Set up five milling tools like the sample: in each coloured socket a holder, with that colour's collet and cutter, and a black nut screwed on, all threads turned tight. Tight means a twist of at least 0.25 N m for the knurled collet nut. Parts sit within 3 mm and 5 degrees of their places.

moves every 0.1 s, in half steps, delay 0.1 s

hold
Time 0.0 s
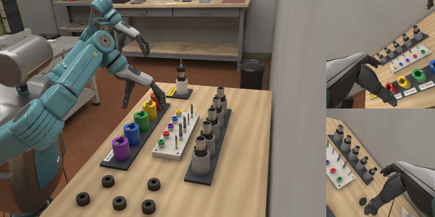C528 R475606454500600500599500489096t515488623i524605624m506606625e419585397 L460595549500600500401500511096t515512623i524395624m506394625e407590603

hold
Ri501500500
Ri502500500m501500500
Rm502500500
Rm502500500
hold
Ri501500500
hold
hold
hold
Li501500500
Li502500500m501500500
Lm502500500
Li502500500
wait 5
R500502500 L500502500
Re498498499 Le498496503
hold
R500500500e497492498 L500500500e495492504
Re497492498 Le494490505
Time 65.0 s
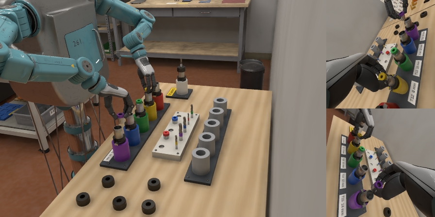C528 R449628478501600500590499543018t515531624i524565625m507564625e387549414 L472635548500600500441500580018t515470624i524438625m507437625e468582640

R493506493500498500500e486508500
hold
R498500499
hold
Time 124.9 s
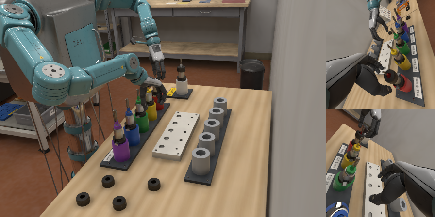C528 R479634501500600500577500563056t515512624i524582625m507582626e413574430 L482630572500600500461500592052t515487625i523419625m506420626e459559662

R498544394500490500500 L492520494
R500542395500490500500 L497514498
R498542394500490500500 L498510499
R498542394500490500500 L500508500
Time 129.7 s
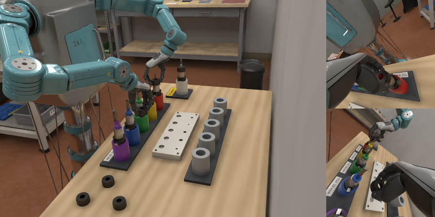C528 R469626496500600500562500578034t515522624i524570625m507571625e409566425 L480635571500600500600500504033t516477624i524430625m505429625e483561627

R484448589 L498500499503614499500e527484416
R484456586 L498500499503614499500
R486470580 L498500499501608498500t500479494i499510498m500511497e512486440
R490490564 L498500499500582500500t500494499i500503499m500503499
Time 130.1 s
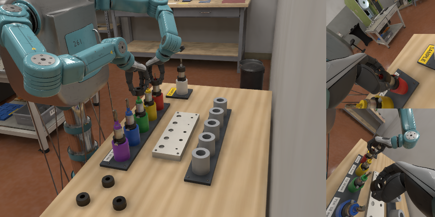C528 R465616517500600500563500578034t515522624i524570625m507571625e420567432 L480635571500600500564500423033t516477624i524429625m506429625e488558613

R492506546 L498500499500544500500t500501500i500499500m500499500
R495510525 L498500499501490498500t500501500i500499500
R498506513 L498500499501444498500t499501500i500498500m500498500
R498502506 L500502500500412500500t499502500i499498500m500498500e493508541
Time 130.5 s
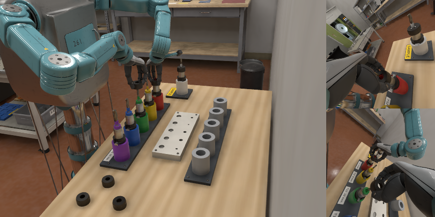C528 R464617524500600500563500578034t515522624i524570625m507571625e424569436 L480635571500600500564500424038t515480624i525427625m505427625e488559613

Re503494499 L500502500500394500500t500506500i499494500m500494500
L499500502500388500500t500506500
L499498502499388502500t500504500i500497500m501497500
R500500500 L502500501497386501500t500501500m501499500e470498589
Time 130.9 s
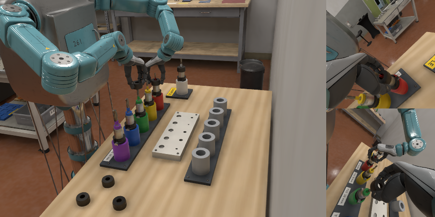C528 R464617524500600500563500578034t515522624i524570625m507571625e424568436 L480635571500600501598500482048t515485624i524422625m506422625e484560626

L502500501498386499500t500499500
L500500500500388500500
R500500500 L499500502500388500500
L500500500498386499500e447484583
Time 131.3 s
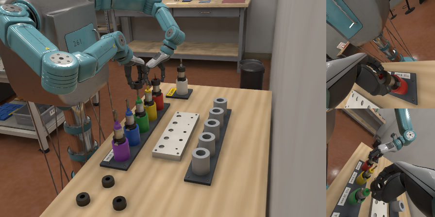C528 R464617524500600500562500578034t515522624i524570625m507571625e424568436 L480635571500600501580499561048t515485624i524422625m506422625e475559645

L499500502498390499500
L500498500498406499500
L498500499498422499500
L497500498498430499500
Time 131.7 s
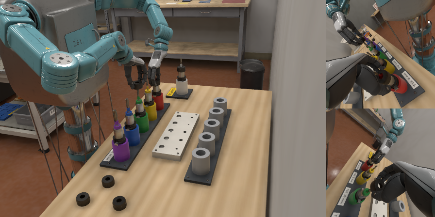C528 R464617524500600500562500578034t515522624i524570625m507571625e424568436 L480635572500600502511498599048t515485624i524422625m506422625e467556656

Rt504530490 L497500498497430501500e463524528
L498498499498428499500e460540526
L499500502500426500500e464546516
L501500498498416499500e471554504
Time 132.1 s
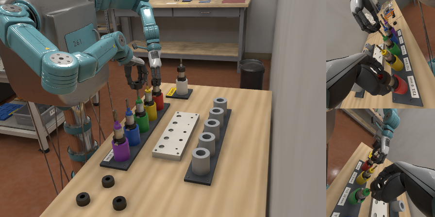C528 R464617524500600500562500578034t517522624i525570625m507571625e424568436 L480635571499600501460499592048t515485624i524422625m506422625e459563661

L503500499499404497500
L503498499499394497500
L504498498499388497500
L501498498499406497500t500494500i500506500m500506500
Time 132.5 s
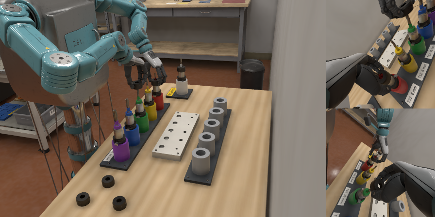C528 R464617524500600500562500578034t517522624i525570625m507571625e424568436 L480635571499600500413499550048t515485624i524422625m507422625e458578655

L500500500501434498500t500488500i500511500m500512500
L500500500503464499500t500488500i500511500m500512500
Rt501530490m499484495 Lt500497499i499500500m500500499
L498502499500498500500t502485496i499503499m499505497
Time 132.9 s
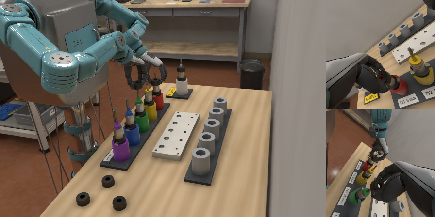C528 R464617524500600500562500578034t517522624i525570625m507571625e424568436 L480635571500600500400500510036t514480625i524429626m507428626e459586647

L499502502500500500500t503473492i498509497m499510495
Lt504470491i499513497m499513495
Lt503470491i499516496m500516495
hold
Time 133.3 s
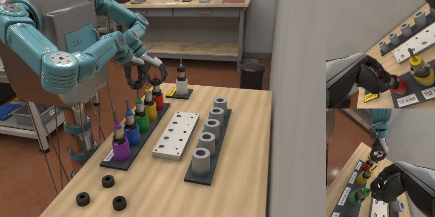C528 R464617524500600500562500578033t516523624i524570625m506571626e424568436 L480635571500600500400500510033t515477624i524429625m506428625e458586647

R500508500 L500500500500520500500t503470490i498515496
R500520500 L500500500500550500500
R498528499 L500502500502580501500
R500530500 L500502500502600501500
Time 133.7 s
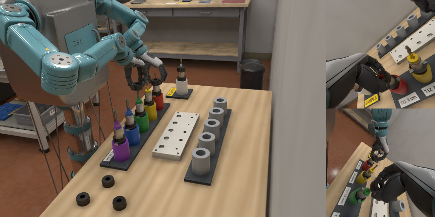C528 R464620524500600500562500578033t516523624i524570625m506571626e423570437 L480635571500600501409500541033t516477624i524429625m507429625e458578655

R500532500 L498502499499604502500
R500534500 L497502501499600502500e507430525
R500534500 L497502501499592502500e524436504
R500534500 L498502499499582502500e532446493
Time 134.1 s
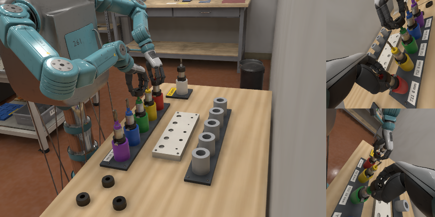C528 R464627524500600500562500578033t516523624i524570625m506571626e422574437 L480635571500600501452499588033t516477624i524429625m507429625e459563661

R500532500 L500502500499574502500e536456484
R500530500 L500502500499572502500
R501522498 L500502500502574501500
R500512500 L500502500502576501500
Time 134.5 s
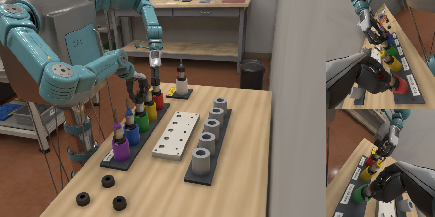C528 R464633524500600500563500578033t516523624i524570625m506571626e421577438 L480635571500600500505500600033t516477624i524429625m507429625e466557657

R500508500 L500502500500582500500
L500502500500594500500
L498502499502606501500e552510429
L498502499502614501500
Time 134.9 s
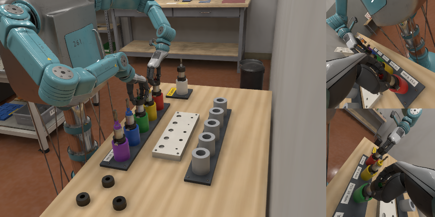C528 R464635524500600500562500578033t516522624i524570625m506571626e420578438 L480635571501600500570500571033t516477624i524429625m507429625e474559646

L498502499502616501500
Rt501529490 L498502499502614501500e543506406
L498502499503614499500
L497502501503616499500t501470490
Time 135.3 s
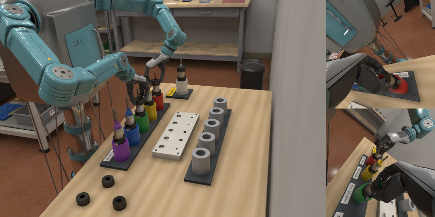C528 R464635524500600500562500578034t516522624i524570625m506571626e420578438 L480635571500600499600500496033t516477624i524429625m507429625e484561628

L499502502503616499500e525486418
L499502502501614498500
L499502502501610498500t500477493i499511497m499511496e513484439
L500502500503584499500t500492498i500504499m500504499
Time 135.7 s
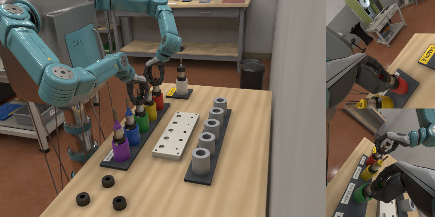C528 R464635524500600500562500578033t515522624i524570625m506571626e420578438 L480635571500600499565500424033t516478624i524430625m506429625e488558613

L500500500503548499500t501500500i500499500m500499500
L500500500500494500500t500501500i500498500
L500502500500448500500t500501500i500498500m500498500
L500502500500414500500t500501500i500498500m500498500
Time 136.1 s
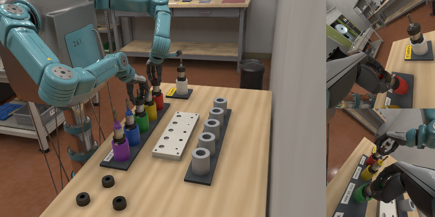C528 R464635524500600500563500578033t515522624i524570625m506571626e420578438 L480635571500600500558500418038t516480624i524428625m506427625e488558612

L500500500500396500500t500506500i500494500m500494500e489504558
L499500502500388500500t500506500i499494500m500495500
L502500501500386500500i499497500
L502500501500386500500t499501500e471500587
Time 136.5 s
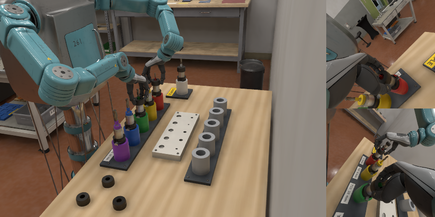C528 R464635524500600500563500578033t515522624i524570625m506571626e420578438 L480635571500600501600500490049t516486624i524422625m506422625e484560626

L500500500498386499500t499499500
L500500500498386499500
L499500502498386499500e452490586
L500500500498386499500
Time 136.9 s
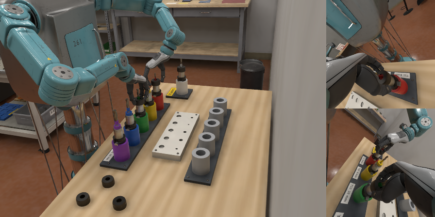C528 R464635524500600500563500578033t515522624i524570625m506571626e420578438 L480635571500600501574499567048t515485624i523422625m506422625e476559644

L500500500498390499500
L499500502497404501500
L498498499497420501500
L497498498498428499500
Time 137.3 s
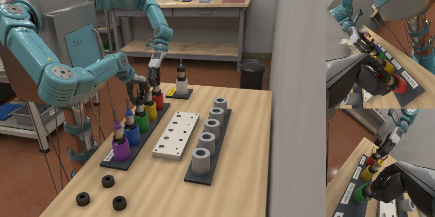C528 R464635524500600500563500578033t515522624i524570625m506571626e420578438 L480636572500600501512499599048t515485624i523422625m506422625e467556656

L497498498498430499500e466518528
L497500498497428501500e463534525
L500500500500426500500e464546516
L503500499501418498500e469556506
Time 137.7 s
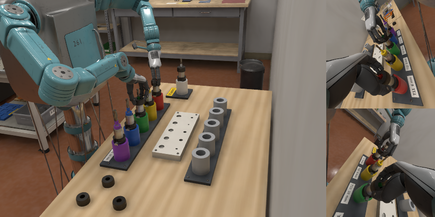C528 R464635524500600500563500578033t515522624i524570625m506571626e420578438 L479635571499600501468499595048t515485624i523422625m506422625e460562661

L503500499499406497500
L504498498498396499500
L504498498498390499500
L503500499499402497500t500494500i500505500m500505500
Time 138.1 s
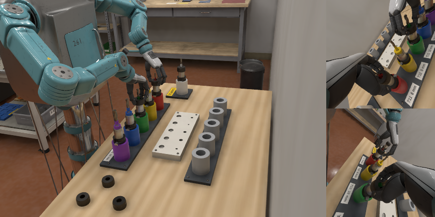C528 R464635524500600500563500578033t515522624i524570625m506571626e420578438 L480635571499600500410499543048t515485624i523422625m506422625e458577655

L500500500501430498500t500489500i500511500m500511500
L497500501503460499500t500488500i500511500m500512500
L500500500t500497500i501500500m500501500
Lt502486497i499504499m500503498
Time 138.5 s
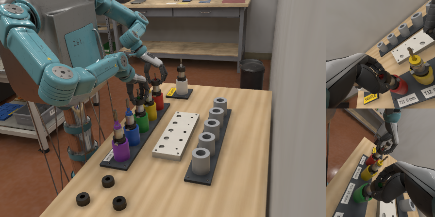C528 R464635524500600500563500578033t515522624i524570625m506571626e420578438 L480635571500600500400500510036t514480625i524429626m507429626e459586647

Lt504475492i498509497m499509495
Lt504470490i498513496m499512495
Lt504472491
Lt503470490i499517496m500515495
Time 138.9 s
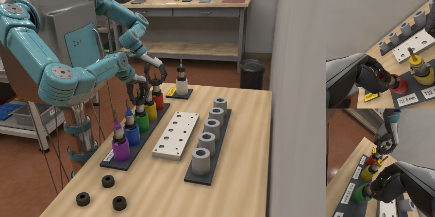C528 R464635524500600500563500578033t515522624i524570625m506571626e420578438 L480635571500600500401500510033t515477624i523428625m506429625e459586647

R500502500t500516497i499493499m500492498 L501500498500516500500
Rt501500500i500499500m500499500 L501500498500546500500i498517496
R500500500t500499500i500501500m500501500 L500500500500576500500
Rt500499500i500502500m500502500 L500502500500598500500
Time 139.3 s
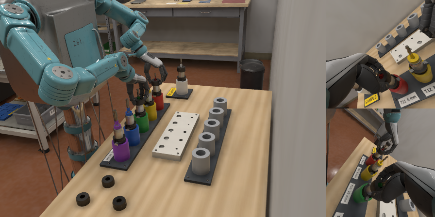C528 R464635524500600500563500578036t516520624i525571625m506572626e420578438 L480635571500600501405500532033t515477624i524429625m506429625e458579654

R500490500t500501500i500500499m500500499 L498502499499606502500
R500476500t500500499i500501500m500501500 L497502501499602502500e505430528
R501464498t500494500i500506500m500506500 L497502501499594502500e520438509
R498456496t500489500i499512501m500511500 L497502501499584502500e531446494
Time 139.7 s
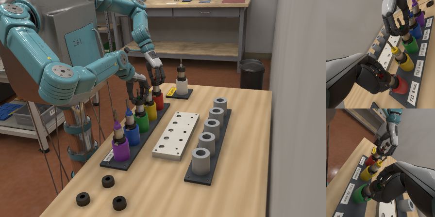C528 R464631524500600500563500578038t516520624i525573625m506573626e421576438 L480635571500600501451499587033t515477624i524428625m506429625e459564661

R496448492t500492500i499509500m500509499 L500502500499576502500
R494444491m500504499 L500502500502572501500
R494450488 L499502502502574501500
R494458484500498500500 L499502502500580500500
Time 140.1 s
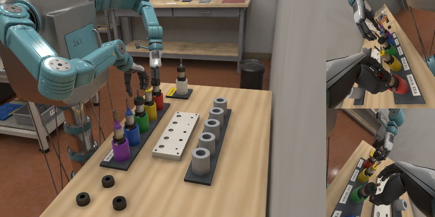C528 R463619522500600500563500578057t515511624i524582625m506583625e421570435 L480635571500600501511499599033t515477624i524428625m506429625e465559657

R492466477 L497502501500586500500
R483476459500498500500 L497502501500596500500e546508444
R473486437500496500500 L497502501502608501500
R465492414 L497502501502614501500
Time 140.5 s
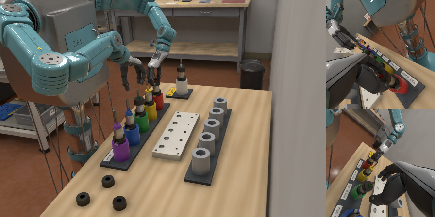C528 R459614513501600500561500579057t516511624i524583625m506583625e414565428 L480635571500600500572500569033t515477624i524428625m506429625e474561645

R459494401499496502500e401460439 L497502501502614501500
R455494396499494502500 L497502501503614499500
R454494398500494500500 L498502503501616498500e536500410
R455494396500494500500 L499500502501616498500e531490414
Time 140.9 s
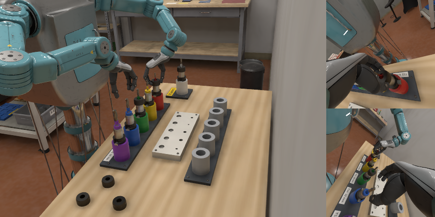C528 R452613494501600500558500581057t516511624i524583625m506583625e392557416 L480635571500600500600500504033t515477624i524429625m506429625e483562627

R457496397499494502500 L499502502503614499500e525486418
R460496404499494502500 L499502502503614499500
R465498414 L499500502500606500500t502478494i499512497m500510497
R472506432499496502500 L499500502500578500500t500493499i500503500m500503500e507490466
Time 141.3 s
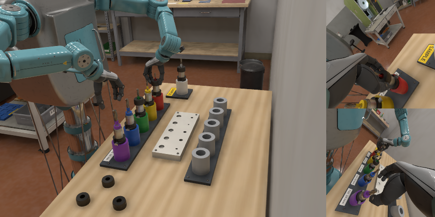C528 R442612471501600500555500583057t516511624i524583625m506583625e370550414 L480635571500600500563500423033t515477624i524429625m506429625e487560613

R479518446 L501500503500542500500t500501500i500499500m500499500
R479540449500496500500 L502502501500490500500t500501500i500498500m500498500
R477560445 L500502500500442500500t500501500i500498500m500498500
R473574437499498502500 L500500500500410500500t501501500i500497500m500498500
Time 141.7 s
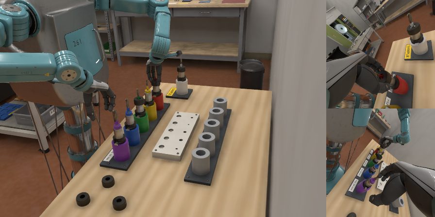C528 R437619459501600500553499585057t516511624i524583625m506583625e363549414 L480636571500600500564500423038t514481624i524427625m506427625e487560613

R472580432499496502500 L502500501500394500500t501506500i500494500m500494500e488506555
R471582429 L500500500500386500500i500496500
R470584431498496499500 L500500500500386500500t500504500m500497500
R469584429498496499500 L500500500500386500500t500501500m500499500e471500584
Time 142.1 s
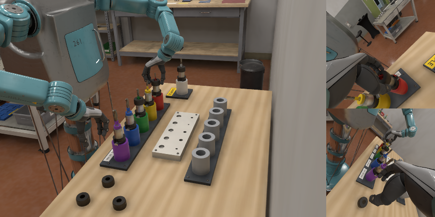C528 R431637444500600501551500586057t516511624i524583625m506583625e362551415 L480636571500600501600500492049t515486625i524422625m506422625e484562627

R470582431500496500500 L500500500498386499500t500499500
R472580432500496500500 L500500500497386501500
R475574438497496501500 L500500500497388501500e451486588
R480558452 L500500500498388499500
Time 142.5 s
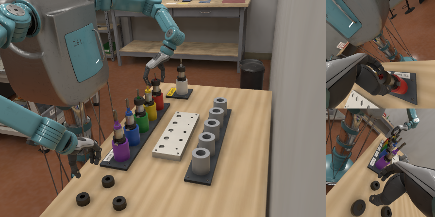C528 R426652431500600501549499587057t516511624i524583625m506583625e366557415 L480636571500600501579499561048t515485625i524422625m506422625e475560645

R485540465498498499500 L500498500498390499500
R492522480 L500498500498404499500
R495512489 L498500499498420499500
R499506494 L497500498498426499500
